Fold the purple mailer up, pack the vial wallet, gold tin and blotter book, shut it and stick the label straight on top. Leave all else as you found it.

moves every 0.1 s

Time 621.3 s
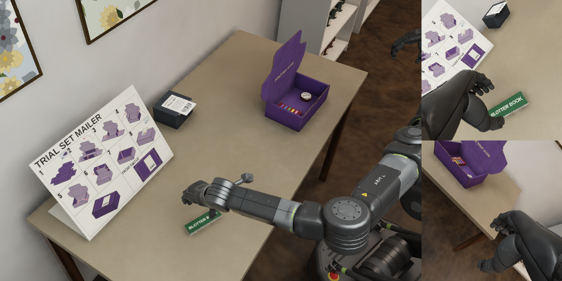C547 R692732578500600501406500533072t515503624i521591625m504590625r487591621l473593608e784686535 L495755415500600501558501419061t515491624i521416626m504416625r487415622l473413609e573686359

L499521500
L500507501
hold
hold
hold
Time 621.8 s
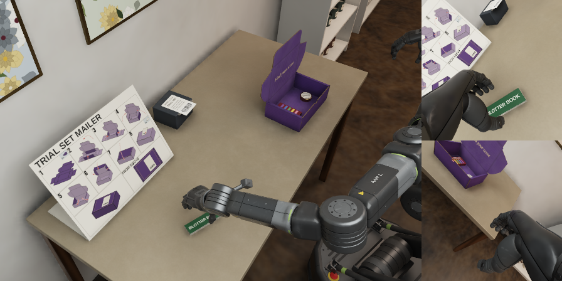C547 R692732579500600501406500534072t515503624i521591625m504590625r487591621l473593608e784686535 L495759414500600501558501419061t515491624i521416626m504416625r487415622l473413609e572687360

hold
L500499502
L500499503
hold
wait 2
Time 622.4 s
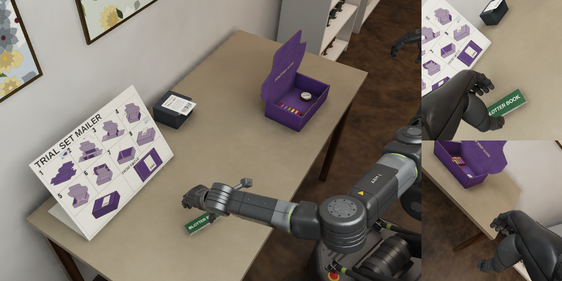C547 R692732579500600501406500534072t515503624i521591625m504590625r487591621l473593608e784686535 L495759415500600501558501419061t515491624i521416626m504416625r487415622l473413609e572687360

L501511501
L501522501499500500500
L500524500
L500519501
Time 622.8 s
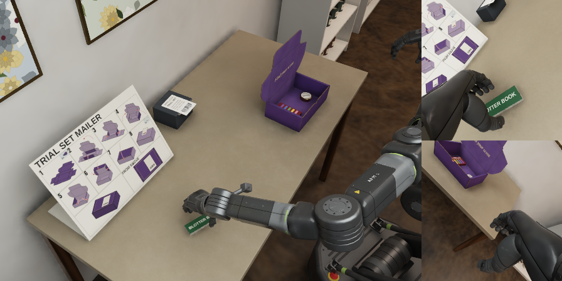C547 R692732579500600501406500534072t515503624i521591625m504590625r487591621l473593608e784686535 L495766415500600500558500419061t515491624i521416626m504416625r487415622l473413609e570688362

L500514501
L500510500
L500505500
hold
